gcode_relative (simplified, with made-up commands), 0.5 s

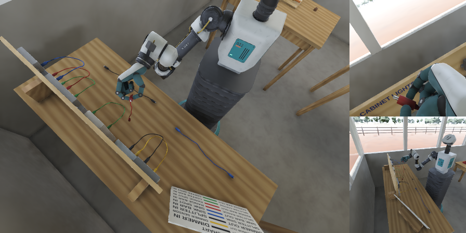R 528 -297 449, 69 49 -53, 57 -82 0, 3, tips 19 34 106, 19 58 108, 7 45 63, -10 43 57, -22 42 52. Base. Camera 740 -80 1009, -38 -8 -92, -44 89 11

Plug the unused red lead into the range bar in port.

G91 G1 X-1.5 Y-2.7 Z-55.9 A-1.8 B2.5 C-3.8 S0.0
